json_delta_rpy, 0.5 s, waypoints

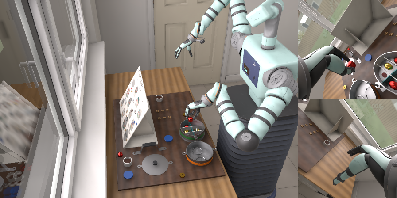R 333 -417 1059, 0 0 -100, 100 0 0, 81, tips 13 -10 103, 18 89 104, 3 90 105. L 422 115 998, 18 5 -98, -98 9 -18, 11, tips 12 -23 105, 13 -57 106, 5 -36 58. Base. Camera 741 1170 1954, -8 -79 -61, -99 13 -4

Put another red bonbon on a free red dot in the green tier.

{"right": {"position": {"x": 0.0, "y": -0.6, "z": -0.3}, "rotation": {"roll": 0.1, "pitch": 0.0, "yaw": 0.0}}, "left": {"position": {"x": -53.9, "y": -108.5, "z": -102.4}, "rotation": {"roll": 0.1, "pitch": -1.5, "yaw": -28.6}, "grip": 0.00, "thumb": {"thumb_x": 0.2, "thumb_y": -5.2, "thumb_z": -1.0}, "index": {"index_x": -0.1, "index_y": 5.0, "index_z": -0.9}, "middle": {"middle_x": -0.1, "middle_y": 0.0, "middle_z": 0.6}}, "base": {"forward": 0.0, "left": -0.2, "turn_left": 0.0}}
